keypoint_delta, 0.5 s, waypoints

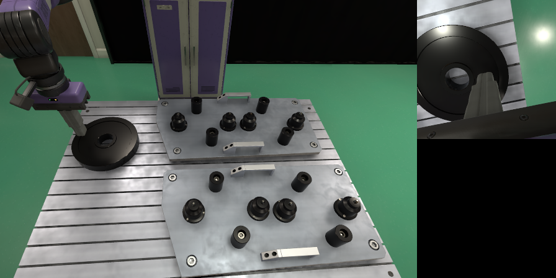R -326 471 391, 0 100 0, -100 0 -7, 0. Camera 520, 4 78 62, 100 -5 0

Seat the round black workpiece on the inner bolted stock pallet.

R500500501551500501450499493
